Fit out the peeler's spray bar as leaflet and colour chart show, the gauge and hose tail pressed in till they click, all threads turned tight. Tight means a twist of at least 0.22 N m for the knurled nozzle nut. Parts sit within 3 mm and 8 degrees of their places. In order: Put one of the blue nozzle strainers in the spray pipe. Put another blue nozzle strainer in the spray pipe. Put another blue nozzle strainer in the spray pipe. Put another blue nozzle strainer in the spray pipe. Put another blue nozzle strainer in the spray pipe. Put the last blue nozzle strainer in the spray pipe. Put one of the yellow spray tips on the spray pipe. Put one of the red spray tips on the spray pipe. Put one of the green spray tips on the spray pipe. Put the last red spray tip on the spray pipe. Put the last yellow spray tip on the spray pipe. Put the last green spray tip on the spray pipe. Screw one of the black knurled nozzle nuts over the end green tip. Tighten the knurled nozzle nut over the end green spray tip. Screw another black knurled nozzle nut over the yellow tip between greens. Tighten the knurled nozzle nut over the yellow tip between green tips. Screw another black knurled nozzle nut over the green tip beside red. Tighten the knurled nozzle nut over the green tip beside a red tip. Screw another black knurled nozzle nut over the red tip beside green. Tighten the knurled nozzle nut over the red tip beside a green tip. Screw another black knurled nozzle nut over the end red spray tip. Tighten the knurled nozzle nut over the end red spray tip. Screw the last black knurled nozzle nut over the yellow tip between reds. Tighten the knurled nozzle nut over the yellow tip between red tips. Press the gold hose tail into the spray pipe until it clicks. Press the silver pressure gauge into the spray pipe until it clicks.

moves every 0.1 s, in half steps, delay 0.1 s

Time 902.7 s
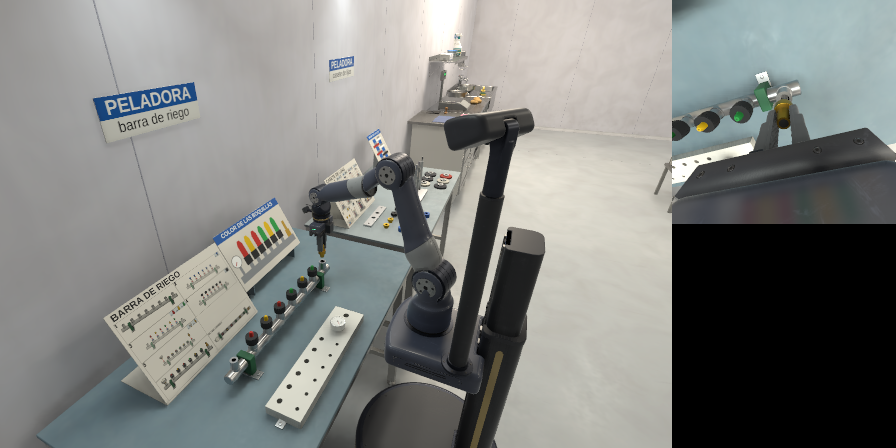C528 R488694559500600500544500590018e546596512

R502504499
hold
hold
hold
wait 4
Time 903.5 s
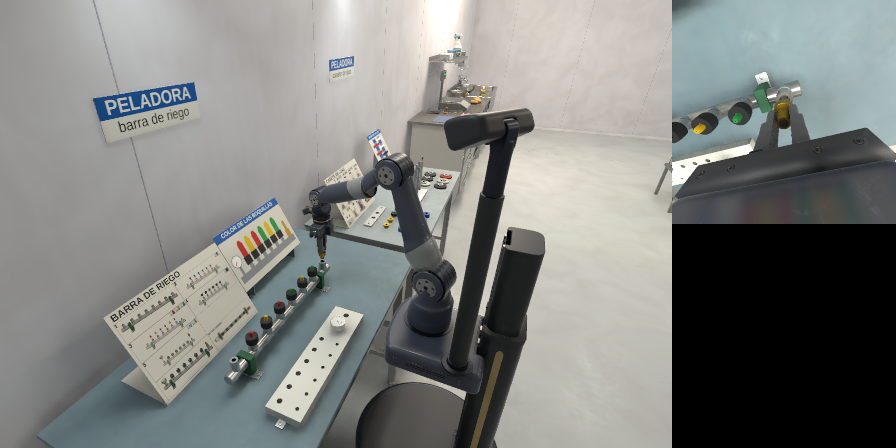C528 R488695559500600500544500590018e545596513

R502512500
R502524500
R502526500
R502522500
R502522500
